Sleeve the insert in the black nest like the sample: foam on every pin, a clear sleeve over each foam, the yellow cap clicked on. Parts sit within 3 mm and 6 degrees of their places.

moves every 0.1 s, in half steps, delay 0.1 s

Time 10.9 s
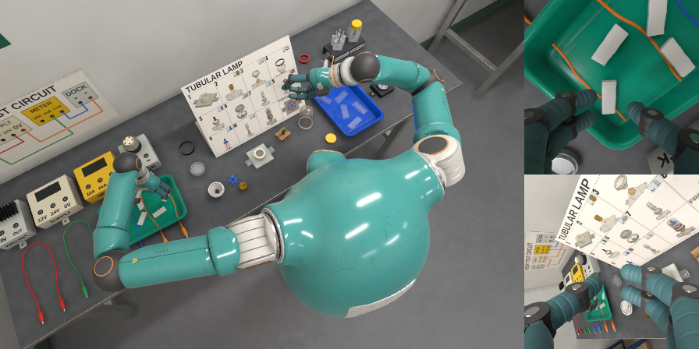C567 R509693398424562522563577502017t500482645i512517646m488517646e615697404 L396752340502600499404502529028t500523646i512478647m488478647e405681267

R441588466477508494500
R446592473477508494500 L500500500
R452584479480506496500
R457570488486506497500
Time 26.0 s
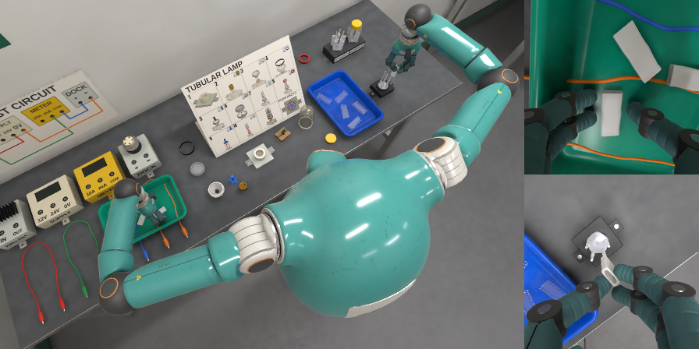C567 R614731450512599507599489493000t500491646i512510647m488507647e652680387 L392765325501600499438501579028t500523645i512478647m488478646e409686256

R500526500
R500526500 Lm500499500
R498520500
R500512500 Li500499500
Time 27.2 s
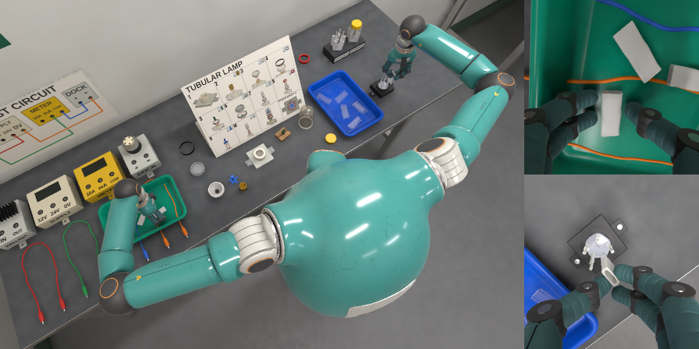C567 R614740450512599507599488494000t500491646i512510647m488507647e652683386 L392765325500600499438501579023t500520645i512480646m488480646e409686255

R502538498500490502500 Lt500499500
R502536498500488502500 Li500501500m500501500
R500524500500492500500
R500514500t500501500i500497499 L500500500
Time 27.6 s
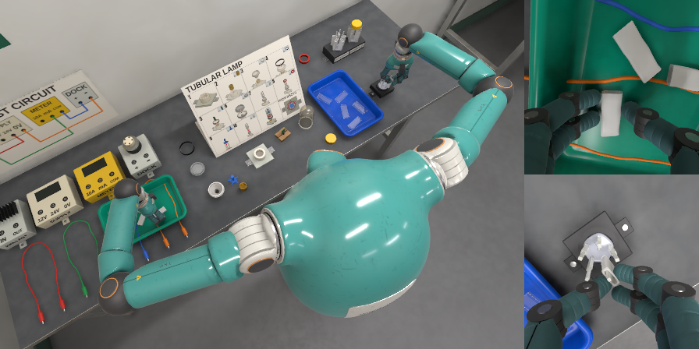C567 R615747450511599508599489501000t500491646i512510647m488507647e652686385 L392765325500600499438501579020t500518645i512482646m488481646e409686255

Ri500499500 Lt500499500
Rt500499500i500501500m500501500
Rt500498500i500502500m500503500
Rt500496500i500503500m500504500
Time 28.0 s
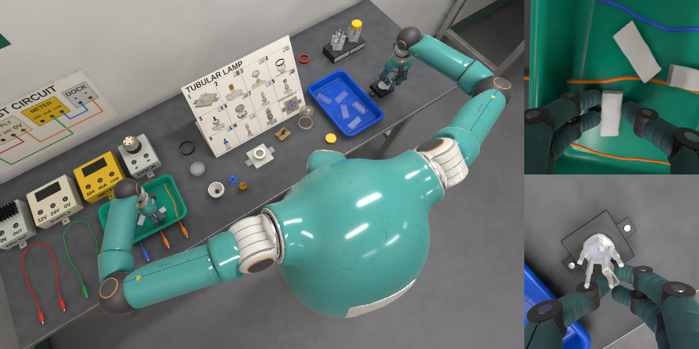C567 R615749450511599508599489502001t500491646i512511648m488507647e652687385 L392765325500600499438501579019t500518645i512483646m488482646e409686255

Rt500495500i500505500m500505500
Ri500503499m500504500
Ri500501499m500503500 Lt500499500
Ri500499499
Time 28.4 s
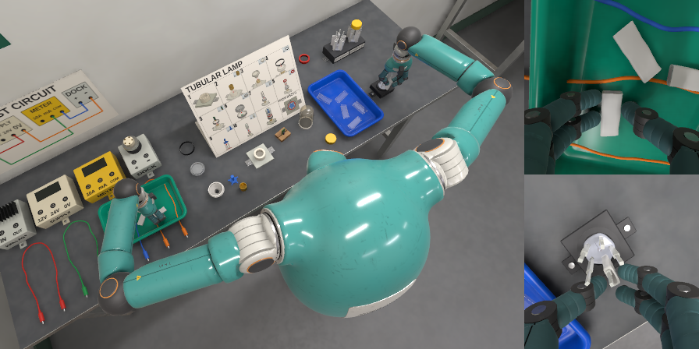C567 R615749450511599508599489502010t500486646i512515647m488512647e652687385 L392765325500600499438501579019t500518645i512483646m488482646e409686255

hold
Lm500501500
L500494500
L500486500
R500488500500498500500 L502472500
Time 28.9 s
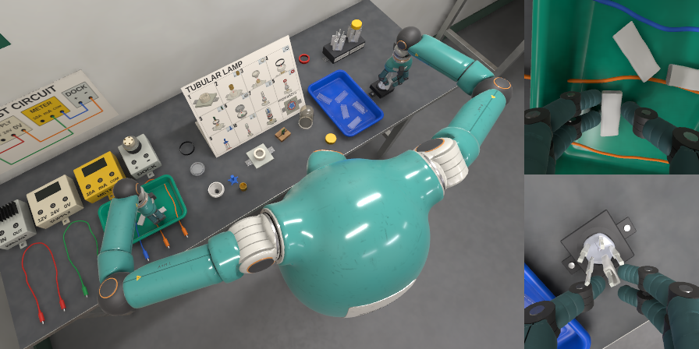C567 R615749450511599508599489502011t500485646i512514647m488513647e652687385 L392764325500600499438501579018t500518645i512483646m488482646e409685255

R500474500 L504456502498500498500i500501500
R500454500500500500500 L509442515500502496500
R496442498 L517438530505506492500
R481438490500502504500 L529442549507512487500t500499500
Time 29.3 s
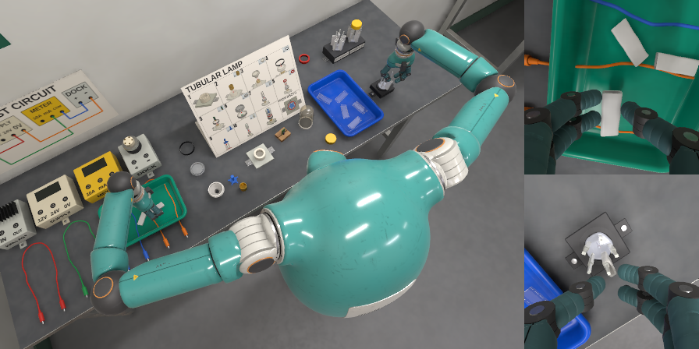C567 R615743450511599508599489503011t500485646i512514647m488513647e653684385 L393755326502600499439502579018t500518645i512483646m488483646e408680256

R462444480499502508500t500497500i500503500m500504500 L539446568510514483500
R435456467501504514500 L543450577512516483500
R414470457500506520500 L544452579514516481500m500501500
R403478448500506522500 L546452579514516481500
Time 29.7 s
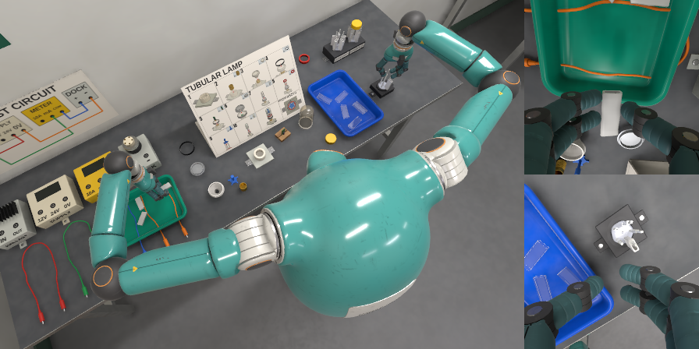C567 R603731445503600509600497500016t500483646i512516647m488516647e653680386 L403742342515599506449502586018t500517646i512483647m488483646e406681263

R395478445500506524500e487520509 L546452579514516483500
R393478445499506526500e483526512 L549454577516516483500i500501500
R395480445499506526500 L551458575516516482500t500498500
R393480443499506526500 L561468568516516482500
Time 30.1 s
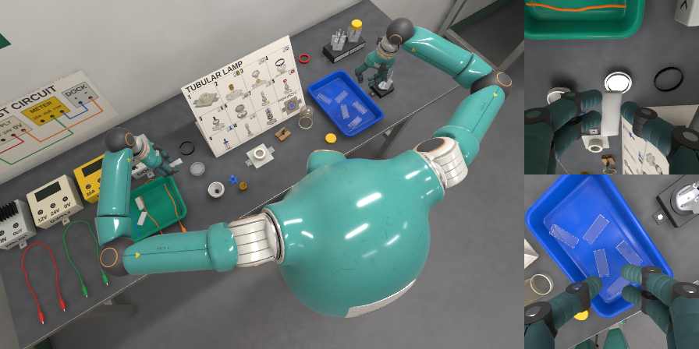C567 R580726433485598509599515495017t500482646i512517647m488517647e650684388 L414731359529595514460499592017t500517646i512483647m488483647e405687276

R393478445502506524500 L570476559516514483500m500501500
R393482445500506524500 L581490550518514486500t500499499e508540537
R393486445497506526500 L592498545520514484500
R395490445497506526500 L592500543520514484500
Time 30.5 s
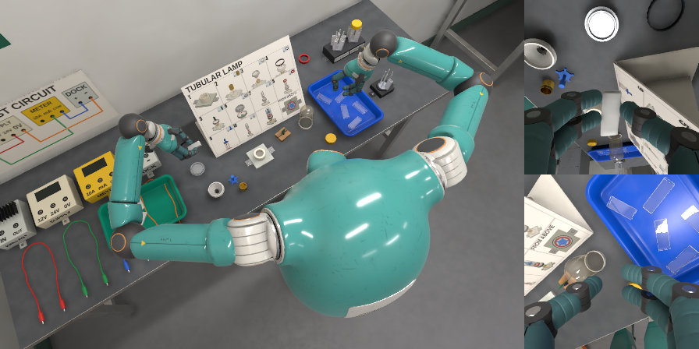C567 R555721421468594511594533491017t500482646i512517647m488517647e643689393 L431727372543588521470491595017t500517646i512483647m488483647e406694287

R393492445497504526500 L592500543518514486500
R393496445497504526500 L594502544518514486500
R393496445497506526500 L594502544520512484500
R393496443497506526500 L592502541522512484500i500502500
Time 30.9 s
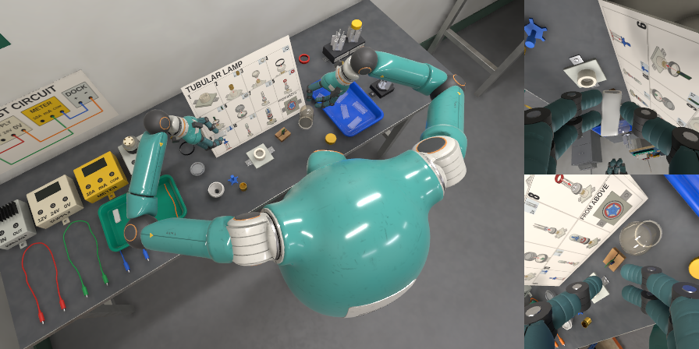C567 R530720409451586511585550487017t500482646i512517647m488517647e630698398 L452727382555579528479481596017t500517645i512483647m488483647e409703295

R393496445498504524500 L593504539522512486500
R393496445498504524500 L581508536517510490500
R395498447498504524500 L567514533511506491500e531538533
R402508456498504522500 L546516523507504495500i500500499
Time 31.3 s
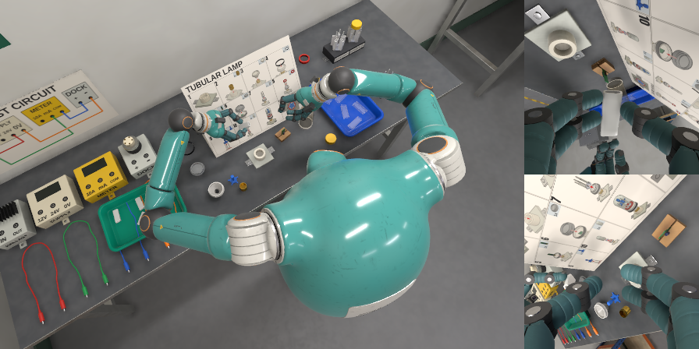C567 R506719397437576512574565483017t500482646i512517647m488517647e611706401 L472728390564569533484470594017t500517645i512484647m488483647e414712302

R415518469498504516500 L527514513504502498500
R435526485499502510500 L510508505
R454528497 L502502500i500501500
R472526503 L500500500
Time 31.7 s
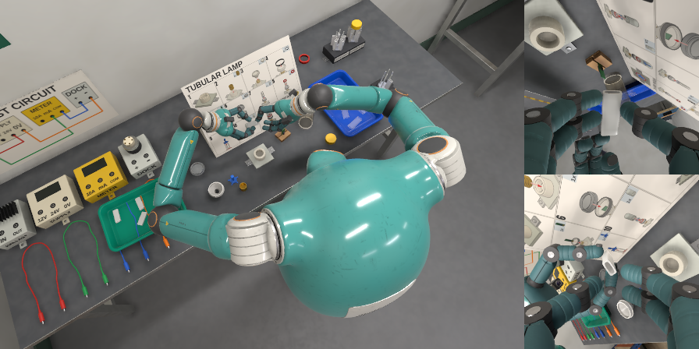C567 R488723392430570513567571481017t500482646i512517647m488517647e596714399 L477730393566567534485468593017t500517645i512483646m488483647e418716306

R484516502
R494508501 Lm500502500
hold
hold
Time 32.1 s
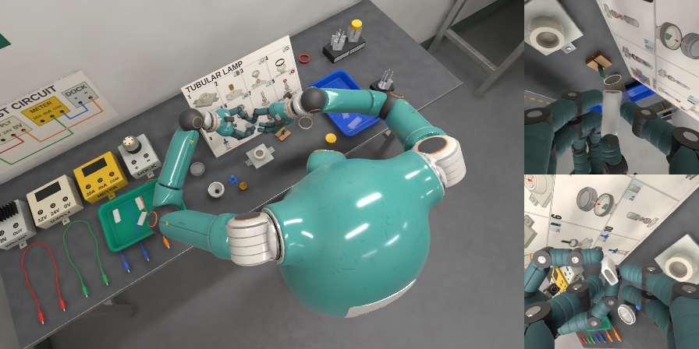C567 R485726392429570513567572481017t500482646i512517647m488517647e594716397 L477730393566567534485468593017t500517645i512483647m488483647e418716306

Lm500501499
Rt500502499
R498500500500502502500t500503499i500498500m500498500 Lt500499500
R498502502502502502500t500504500i500497500m500497500
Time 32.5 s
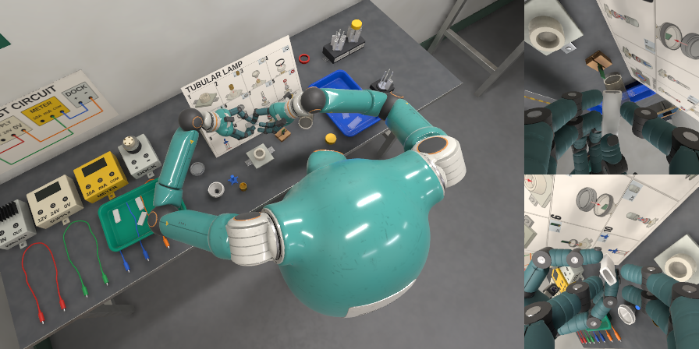C567 R485726392429570513567572481017t500483646i512517647m488517647e594716397 L477730393566567534485468593016t500517645i512483647m488484646e418716306

Rt500505500i500495500m500495500
Rt500505500i500495500m500495500
Rt500505500i500495500m500495500
Rt500505500i500495500m500495500
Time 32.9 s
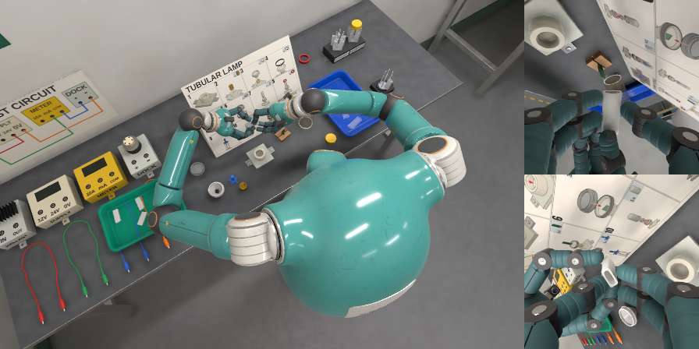C567 R485727393429569514566572481007t500489645i512512647m488512647e594717397 L477730393566567534485468593016t500517646i512484647m488484646e418716306

Rt500505500i500495500m500495500
Rt500499500i500499500m500495500
Rt500502499i500497499m500499500
Rt500503498m500500499
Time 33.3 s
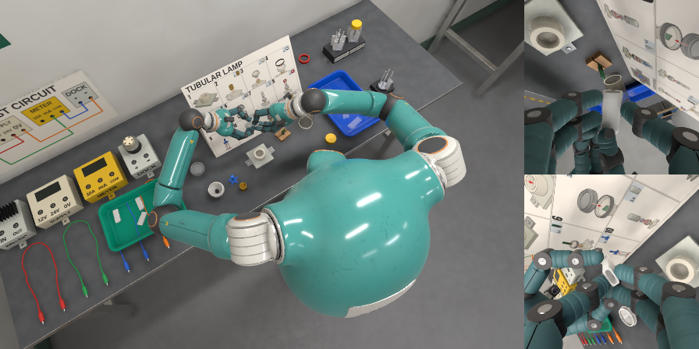C567 R485727393429569514566572481002t500490646i512511648m488507647e594716397 L477730393566567534485468593017t500517646i512484647m488483646e418716306

R498500500t500505498m500500499
Rt500504499i500497499
hold
hold
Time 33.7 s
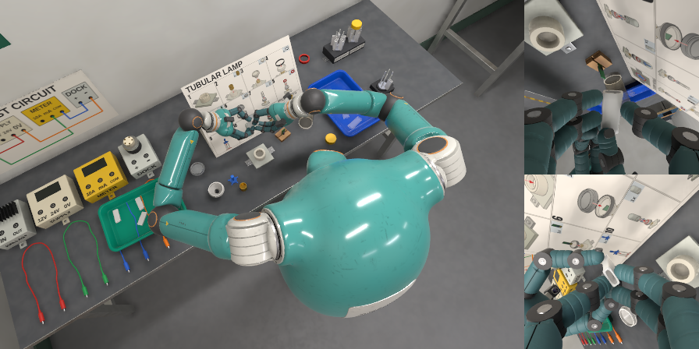C567 R485727393429569514566572481000t500492646i512510647m488507646e594716397 L477730393566567534485468593017t500517646i512484647m488483646e418716306

Lt500499500m500501500
Lt500499500i500501500m500501500
Lt500502500i500498500m500498500
Lt500503500i500497500m500497500
Lt500504500i500496500m500497500
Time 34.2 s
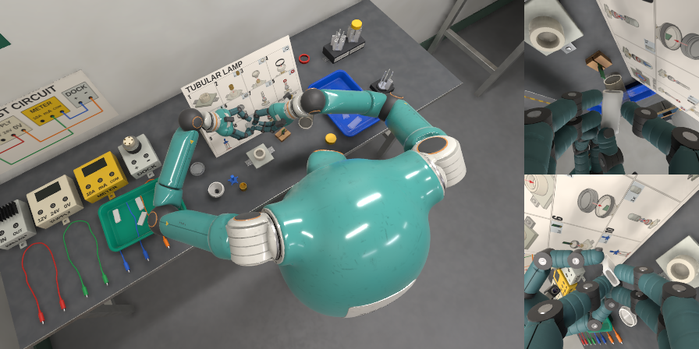C567 R485727393429569514566572481000t500492646i512510647m488507646e594716397 L477730393566567534485468593018t500518646i512483647m488483647e418716306

hold
Lt500501500m500498500
hold
L494496497
L487488493
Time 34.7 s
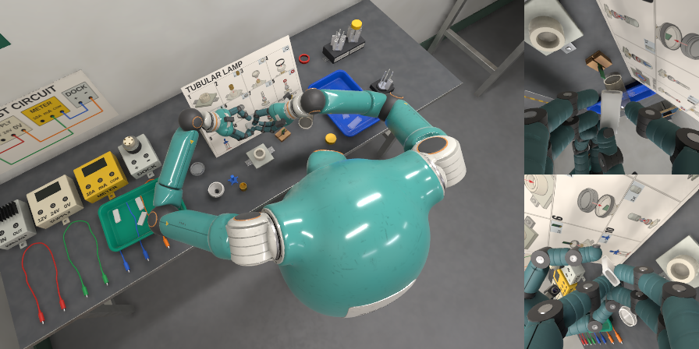C567 R485727393429569514566572481000t500492646i512510647m488507646e594716397 L477730393566567534485468593025t500521646i512479647m488480646e418716306

R506496501 L473478487t500501500
R516490502498502500500 L456472479502504504500m500501500
R533484511496504498500 L436474475503508510500t500502500i500499500m500499500
R553482529493508493500 L420484474504514519500
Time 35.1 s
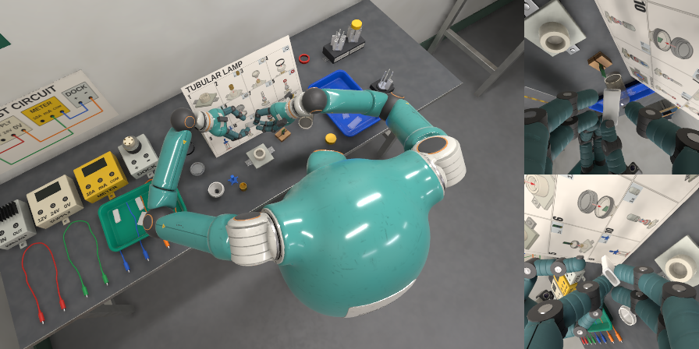C567 R486726393429569514566572480000t500492646i512510647m488507646e595716397 L471726390565568533487467593026t500522646i512479647m488479646e415713303

R572484547487512487500 L410492473504518522500
R584488565482516484500 L406496472506518525500
R589490575480518482500 L404498472505520527500
R591490577480520480500 L404500470503522526500e486470482
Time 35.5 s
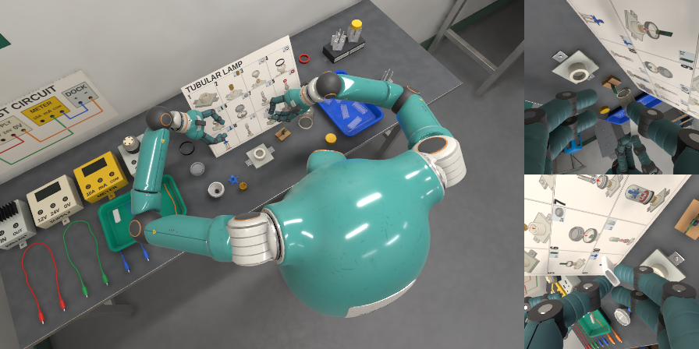C567 R502722402436576513569564468000t500492646i512510647m488507646e606711400 L451724384558576529503462593028t500523646i512478647m488478647e410705297

R591490577482520480500 L404500472503522526500
R591492577482520480500 L402500472503522526500
R591492577484522480500e542468500 L402498472502522524500
R591492577484524480500e534470499 L406500472502524524500
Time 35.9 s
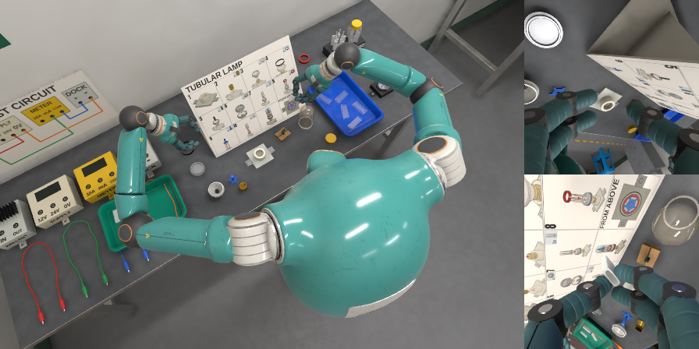C567 R523720419449586510571548448000t500492646i512510647m488507646e618702401 L429724378546586523526462589028t500523646i512478647m488478647e407697294

R593492576484524480500 L409506469501524526500
R593492570486522480500t500502499i500496498 L413512463500524524500
R598498560488522479500 L422524454498524524500
R604502549488524479500 L431536445498526524500
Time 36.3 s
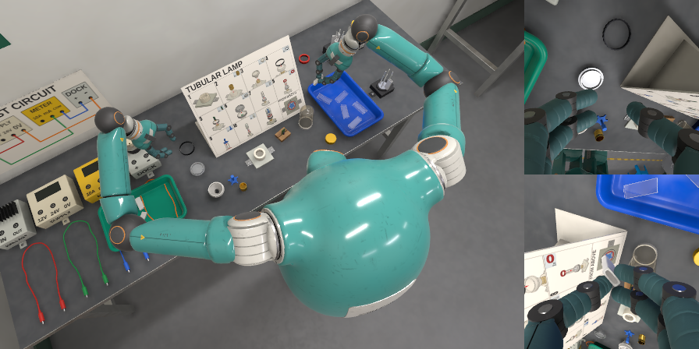C567 R544718435463593506566531431000t500492646i512510647m488507646e626695400 L409725371534593517548468582028t500523646i512478647m488478647e405691291

R611506539488526479500 L436546439498526524500
R611510531490524479500e548464483 L440548438496526522500
R614512528492524479500e550460481 L442550438496526522500
R616510528492526479500 L442550436494526521500
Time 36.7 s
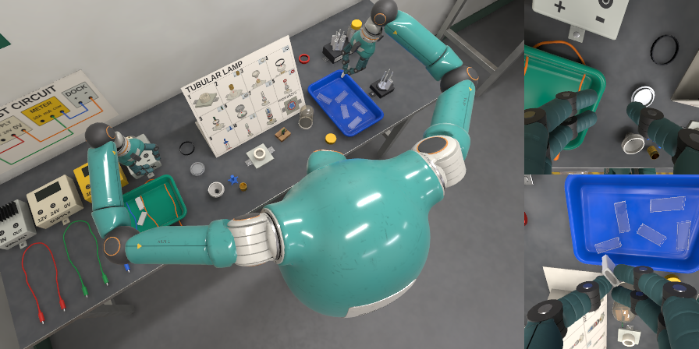C567 R569720444479598503555514418000t500492646i512510647m488507646e635688398 L394734358520597509568479570028t500523646i512478647m488478647e404688282

R614512528492526479500 L442550436494526519500e504500460
R612510527494524479500e530464483 L442548438494526519500
R598516524496520479500e523466486 L449550445492524517500
R577522518496516483500 L460552456492518515500
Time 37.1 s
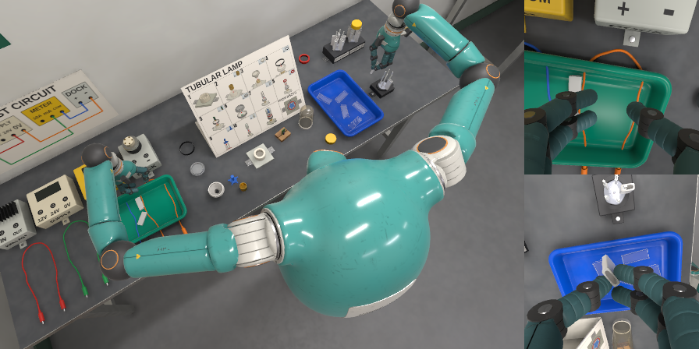C567 R595722449495600499539501408000t500492646i512510647m488507646e644681393 L380746344507600503583493556028t500523646i512478647m488478647e405688273

R549526513497512490500 L473546471497512510500
R523524506 L485532486499506506500
R508516503500502498500 L496520496
R502506500 L500508498
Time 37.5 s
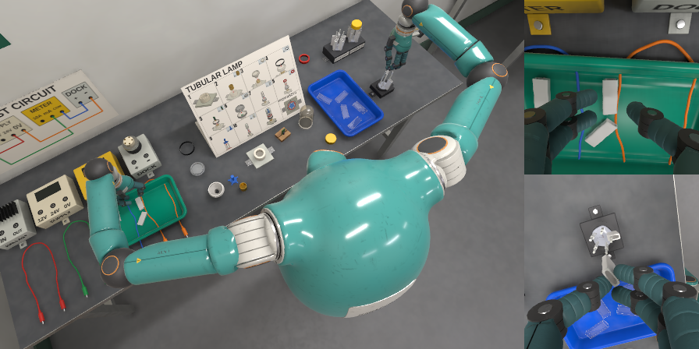C567 R607727452502600497531496405000t500492646i512510647m488507646e646679392 L374755337499600500588501547028t500523646i512478647m488478647e406689270

hold
hold
hold
R498504502498502500500 L500510500
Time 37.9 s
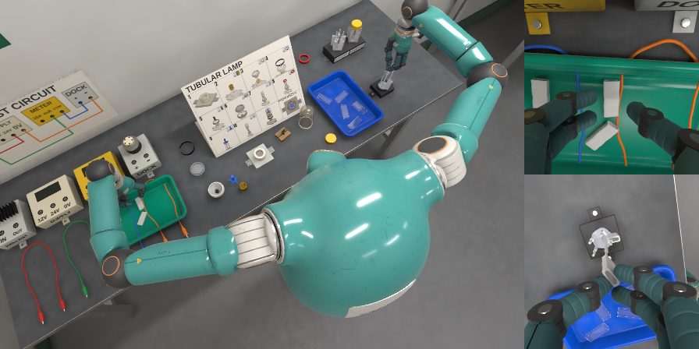C567 R607728452503600497530496405000t500492646i512510647m488507646e646680392 L374756336498600499588502547028t500523646i512478647m488478647e406689269

R498506502498504498500 L500522500498498500500
R498510504496506496500 L500532502498496500500
R497514506494508495500 L500532502500494500500
R497518506496508498500 L500528500
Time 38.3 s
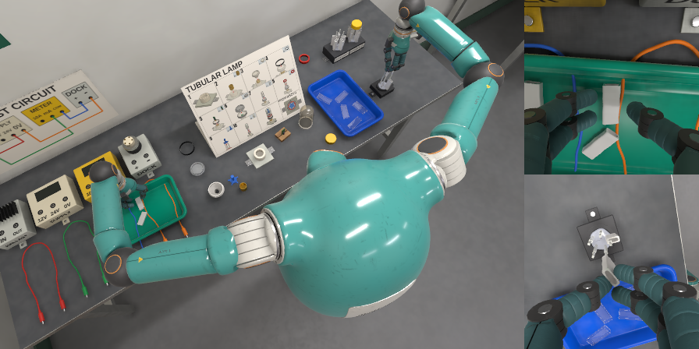C567 R607730453505600494527493404000t500492646i512510647m488507646e644680393 L374761337499600499587502549028t500523646i512478647m488478647e406692271

R500520502 L498520500
R502522500 L500512500
R500526500 L500506500
R500522500 L500504500
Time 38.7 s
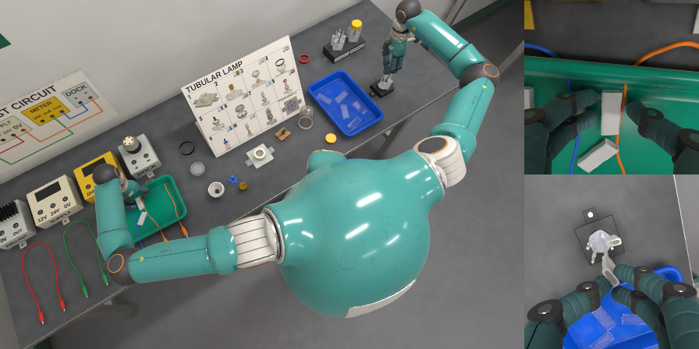C567 R607734453505600493524492403000t500492646i512510647m488507646e643682394 L373765337499600499587502550028t500523646i512478647m488478647e406694271

R500516500
R498510500
R498506500
Lt500501500
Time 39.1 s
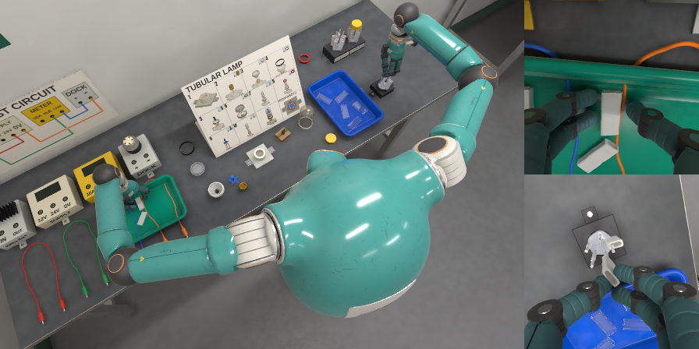C567 R607738453505600493524492403000t500492646i512510647m488507646e643684394 L373765337499600499587502550027t500523646i512478647m488478647e407694271

R500502500
L500504500500500500500
hold
Lt500497500i500505500m500504500
R498506500 Lt500496500m500505500
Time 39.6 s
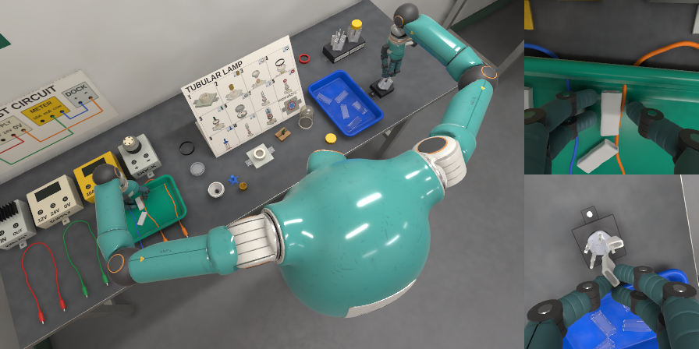C567 R607738453505600493524492403000t500492646i512510647m488507646e643684393 L373765337499600499587501550027t500523645i512478647m488478647e407694271

R498514500 L500502500
R500528500500496500500 Lt500499500m500501500
R500536498500492500500 L498502498500500500500t500499500i500502500m500501500
R498538498500490500500
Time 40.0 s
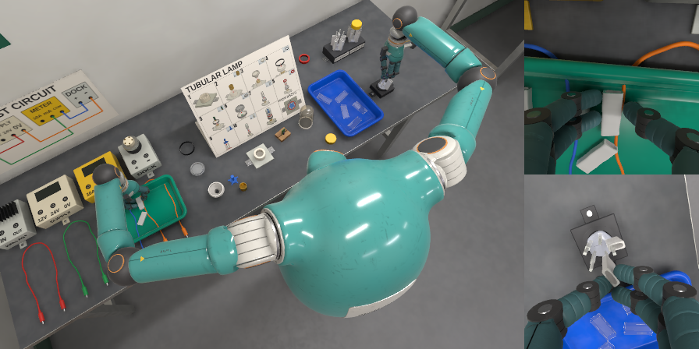C567 R607741453505600493526492404000t500492646i512510647m488507646e643686393 L374765337499600499587501550020t500520645i512483647m488483647e407694271

R500534498500488500500 L500500498
R500524500500492500500 L500500500t500499500
R500514500t500502499i500497499
Rt500501500i500499500 Lt500499500m500501500
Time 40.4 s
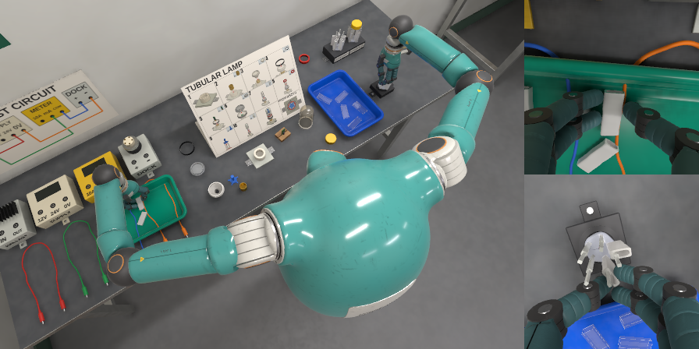C567 R607749453506600493533492406000t500492646i512510647m488507646e643688393 L373765337499600499587501550019t500519645i512484647m488483647e406694271

Rt500499500i500501500m500501500 L500498500i500501499
Rt500498500i500502500m500503500 L500494500
R500498500t500496500i500503500m500504500 L500486500t500499500
R500488500t500496500i500504500m500504500 L502470500500500498500i500501500
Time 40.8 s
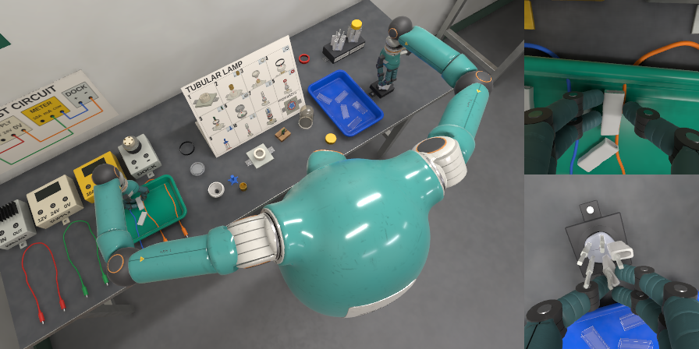C567 R607749453506600493533492406001t500491646i512511647m488507646e643689393 L373765337499600499587501550018t500519645i512484647m488483647e406694271

R500476500t500496500m500503500 L504454504
R500458500i500501500m500503501 L513442515502494496500
R498442498500498500500 L527436529505488490500
R485438492502496504500 L545438549506482484500
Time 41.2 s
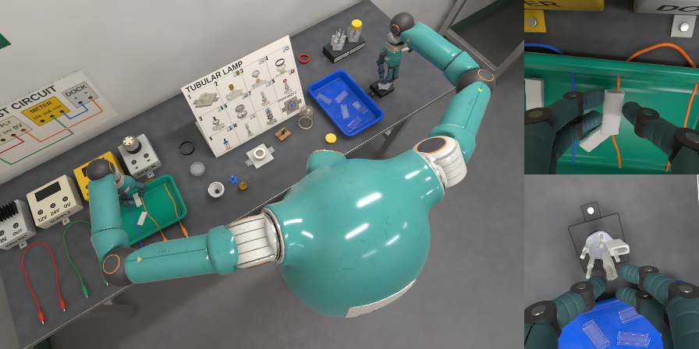C567 R607744453506600493533492406010t500486646i512515647m488512646e643686393 L375755338501600500586499552018t500519645i512485647m488483647e406689271

R466446480501492508500t500496499i500502499m500504500 L558446562506476482500
R443458466503486512500t500496500m500504500 L565450569506474481500
R420466454504480519500 L567450571506472479500e500518544
R407474446504476522500m500502500 L565452569506472477500
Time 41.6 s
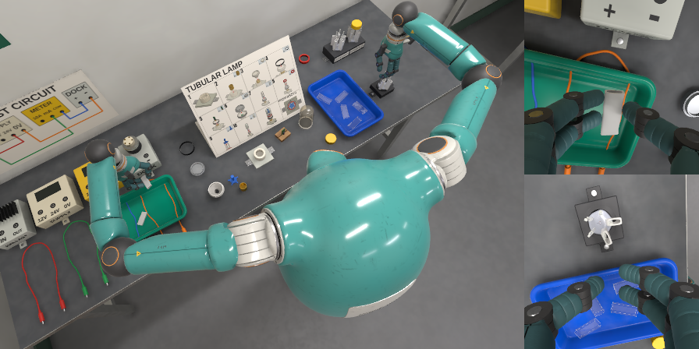C567 R599732449500600496539496408015t500483645i512515646m488515647e645682393 L387742351513599506575487565018t500519645i512485647m488483647e405688277

R399476442506474525500 L567450571504472476500
R399480442508474523500 L569454569502474476500m500501500
R401482442508474523500 L574460564502474476500
R399480442510476523500 L583472555502474476500
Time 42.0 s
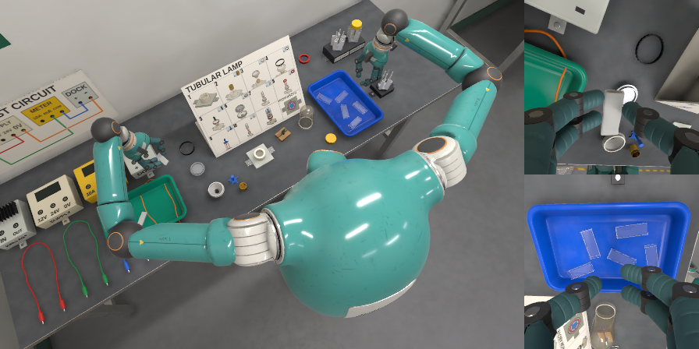C567 R577726437484599500556509417017t500482646i512517646m488517647e644684392 L403731366528595513556473578018t500519645i512485647m488483647e405692288

R399478442512476523500 L592484543500474476500t500499500i500501500
R400482440512476523500 L599494536501474474500
R399486442512476523500 L601498532501476474500e513540513
R399490442514476523500 L603502531499476474500t500498500
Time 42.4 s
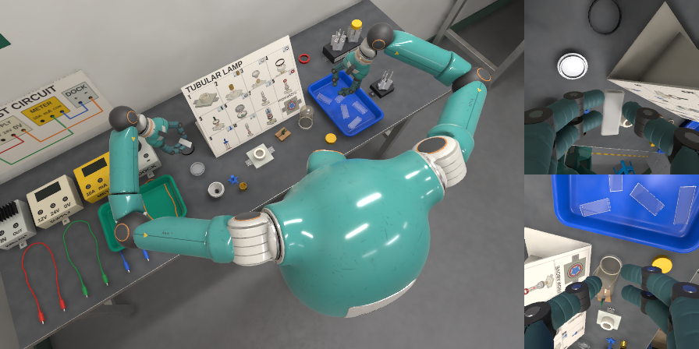C567 R554722424468595504567526431017t500482646i512517646m488517647e640688395 L423727377541589520534465587017t500519646i512485647m488484647e407696294

R397492441516476522500 L605502533497476472500
R397494441516476522500 L605502531497478472500
R399496442516478522500 L603502531495478473500
R398496439518480522500 L605502531495478471500
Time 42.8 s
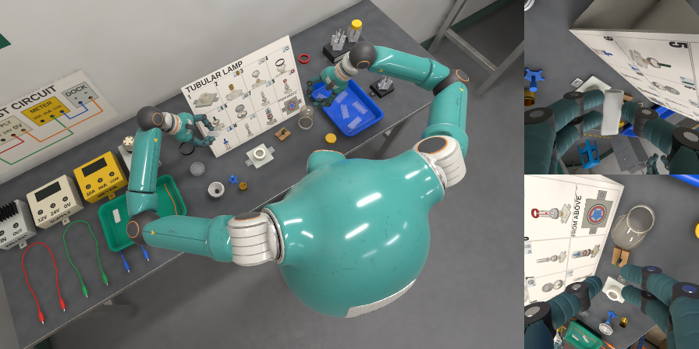C567 R533720413454588507573542446017t500482646i512517646m488517647e629694400 L444727383553581526514462592017t500518646i512485647m488484647e410705298

R397496441520480522500 L601502530495480473500
R397496441522480522500 L592510527496484478500
R403500446520482520500 L574512526498488482500e528540523
R410508457517484516500 L551516517497492490500
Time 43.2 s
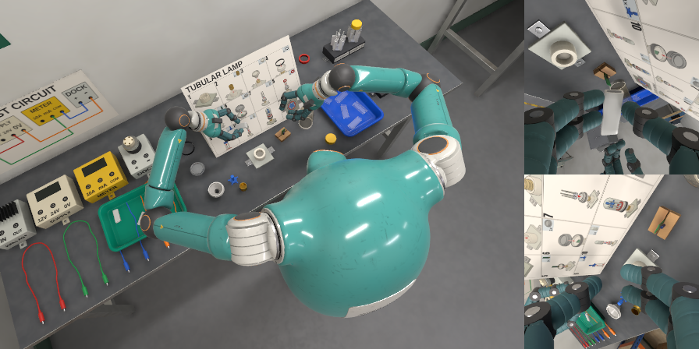C567 R507719399437577511571563468017t500482646i512517646m488517647e612702403 L469728390564570532490466594017t500518646i512485647m488484647e415713304

R421518470513488511500 L527514511498496496500
R439526486507494507500 L510508505
R458530498502498504500
R474524501 L500500500
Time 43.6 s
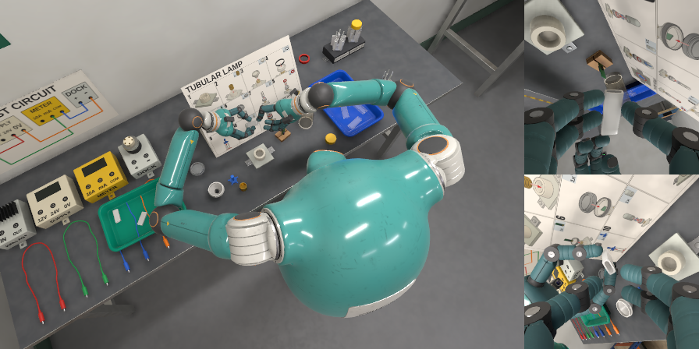C567 R489723392430570513568571481017t500482646i512517646m488517647e598708402 L477730393566567533485468594017t500518646i512485647m488484647e419718306

R486516503
hold
hold
hold
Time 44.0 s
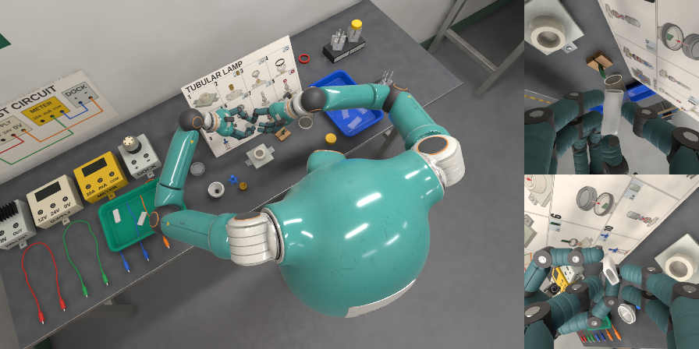C567 R485726392429569512567572481017t500482646i512517646m488517647e595710401 L477730393566567533485468594017t500518646i512485647m488484647e419718306

R498502504t500503499i500499500m500499500
R493504505
Rt500505500i500496500m500495500
Rt500504500i500496500
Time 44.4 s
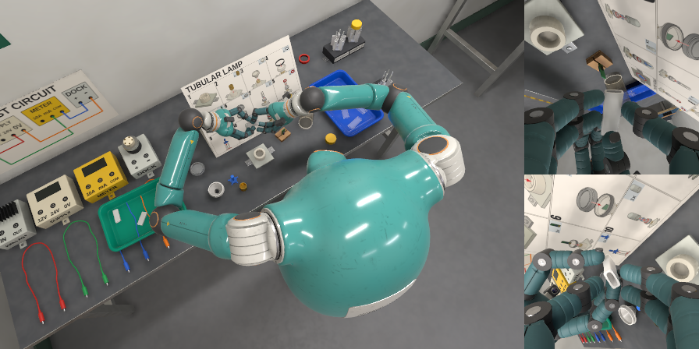C567 R484727393429570512567572481015t500484645i512516646m488516647e595710401 L477730393566567533485468594017t500518646i512485647m488484647e419718306

Rt500504500i500496500m500495500
Rt500505500i500496500m500495500
Ri500496500m500495500
Rt500504500i500496500m500495500
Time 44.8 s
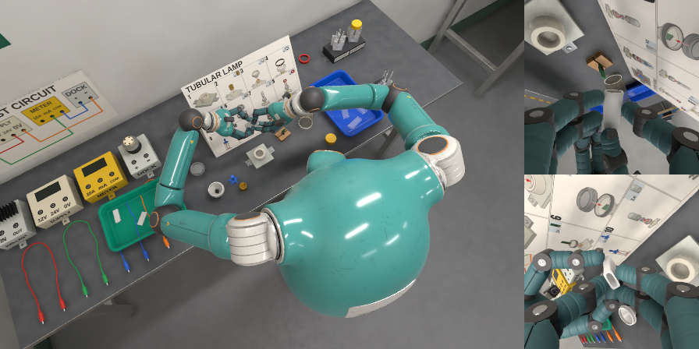C567 R484727393429570512567572481005t500489645i512512646m488511647e595710401 L477730393566567533485468594017t500518646i512485647m488484647e419718306

Rt500499500i500501500m500494500
Rt500502499i500498499m500498499
Lt500500499
Rt500503499i500497499m500498498
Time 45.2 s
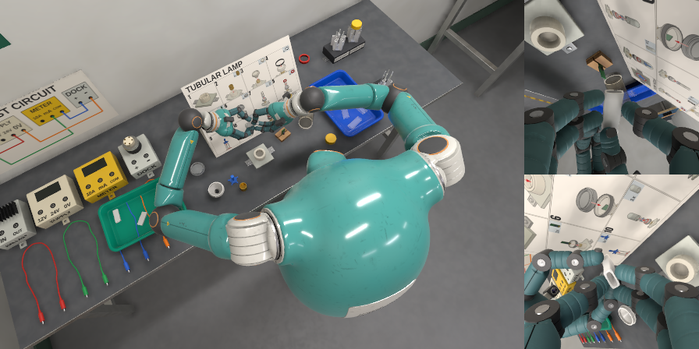C567 R484727393429570512567572481003t500490646i512511647m488509648e595710401 L477730393566567533485468594016t500518646i512485647m488484646e419718306

hold
Rm500497499
Lt500498500
Li500501500
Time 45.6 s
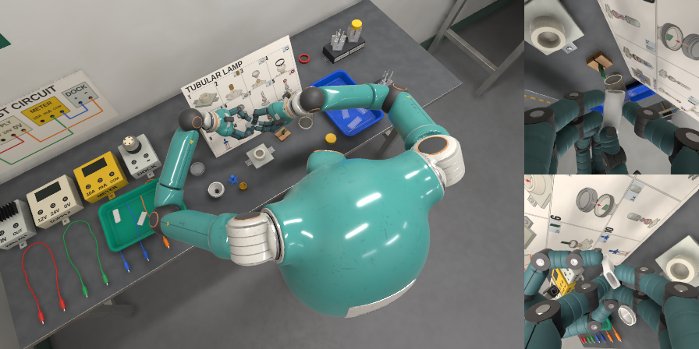C567 R484727393429570512567572481002t500491645i512511647m488510647e595710401 L477730393566567533485468594017t500519645i512485647m488484646e419718306

hold
Lt500500499
Lt500501500i500499500m500499500
Lt500503500i500497500m500498500
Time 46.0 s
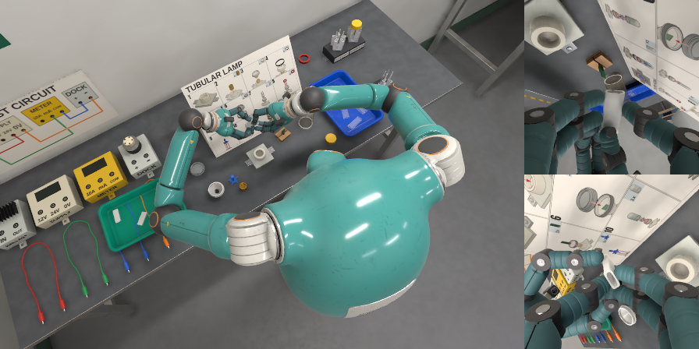C567 R484727393429570512567572481002t500491645i512511647m488510647e595710401 L477730393566567533485468594017t500519645i512485647m488484646e419718306

Lt500503500i500496500m500496500
Lt500503500
L500500500
Lt500499500m500496501
